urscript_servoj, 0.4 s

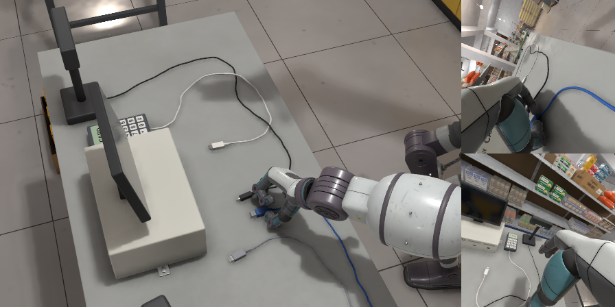R joints 147 17 -80 100 79 -98 81, 681 126 368, 0 0 -100, 100 0 0, 119, tips 21 -14 152, 30 130 154, 6 130 155. L joints 78 95 -59 119 103 -27 -63, 630 458 4, 49 14 -86, -39 92 -7, 4, tips 24 -40 133, 27 -74 135, 8 -54 93. Torso joints 334. Camera 624 1269 1152, 6 -65 -76, -100 -8 -1
servoj([2.5739, 0.3049, -1.3975, 1.7452, 1.3727, -1.7085, 1.4085]) # right
rq_move(0) # right
set_thumb([0.021, -0.014, 0.152]) # right
set_index([0.030, 0.130, 0.154]) # right
set_middle([0.006, 0.130, 0.155]) # right
servoj([1.3588, 1.6654, -1.0312, 2.0766, 1.8036, -0.4688, -1.1003]) # left
rq_move(246) # left
set_thumb([0.024, -0.040, 0.133]) # left
set_index([0.027, -0.074, 0.135]) # left
set_middle([0.008, -0.054, 0.093]) # left
set_torso([0.334])

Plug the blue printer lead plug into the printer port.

servoj([2.5741, 0.3038, -1.3978, 1.7438, 1.3725, -1.7085, 1.4080]) # right
servoj([1.3561, 1.6640, -1.0348, 2.0742, 1.8018, -0.4662, -1.1035]) # left
rq_move(255) # left
set_thumb([0.025, -0.051, 0.128]) # left
set_index([0.029, -0.063, 0.130]) # left
set_middle([0.008, -0.054, 0.086]) # left
